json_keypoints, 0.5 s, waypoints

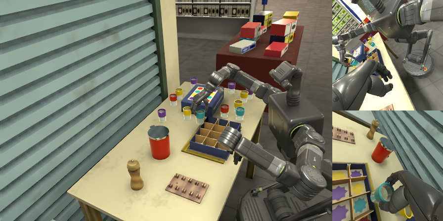R 506 -169 160, 1 0 -100, 96 26 1, 50, tips 15 13 125, 24 78 125, 6 78 126, -10 41 57, -22 41 51. L 401 297 192, 0 0 -100, 47 88 0, 10, tips 14 -35 124, 24 -60 125, 6 -59 125, -10 -40 66, -22 -39 60. Base. Camera 658 1107 970, 4 -85 -52, -100 1 -8
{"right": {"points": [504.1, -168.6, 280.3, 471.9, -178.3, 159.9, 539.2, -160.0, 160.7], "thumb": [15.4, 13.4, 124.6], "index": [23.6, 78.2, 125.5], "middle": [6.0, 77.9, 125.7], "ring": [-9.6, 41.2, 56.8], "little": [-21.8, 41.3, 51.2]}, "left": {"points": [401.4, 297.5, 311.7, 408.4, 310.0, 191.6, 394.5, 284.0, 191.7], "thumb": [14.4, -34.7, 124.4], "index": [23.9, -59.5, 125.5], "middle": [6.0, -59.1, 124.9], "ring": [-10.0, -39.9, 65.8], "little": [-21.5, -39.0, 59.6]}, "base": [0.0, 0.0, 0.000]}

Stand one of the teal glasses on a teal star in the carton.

{"right": {"points": [462.1, -155.7, 270.3, 436.0, -163.4, 150.2, 489.5, -148.8, 150.4], "thumb": [16.2, 26.3, 123.3], "index": [22.9, 72.1, 124.6], "middle": [6.0, 71.6, 124.4], "ring": [-10.6, 42.2, 55.8], "little": [-21.5, 41.5, 50.7]}, "left": {"points": [402.1, 297.7, 311.1, 408.4, 310.2, 191.0, 394.4, 283.9, 191.2], "thumb": [14.5, -34.5, 124.4], "index": [23.9, -59.6, 125.4], "middle": [7.0, -59.0, 124.9], "ring": [-10.0, -39.9, 65.9], "little": [-21.4, -39.0, 59.6]}, "base": [-0.1, -0.2, 0.000]}
